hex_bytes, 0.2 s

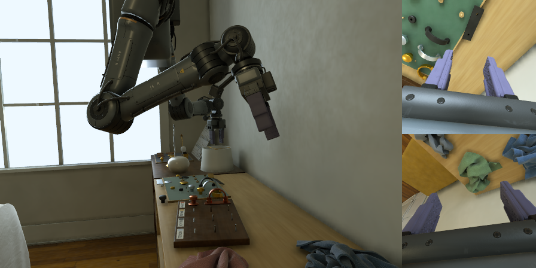R 139 55 649, 24 90 -37, 34 27 90, 94. L 83 208 1726, 0 100 -1, 84 0 55, 50. Base. Camera 448, 0 9 100, 100 3 0

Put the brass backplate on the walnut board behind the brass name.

800800800800800800000A4C8B37EF7F5811AD877A800800800
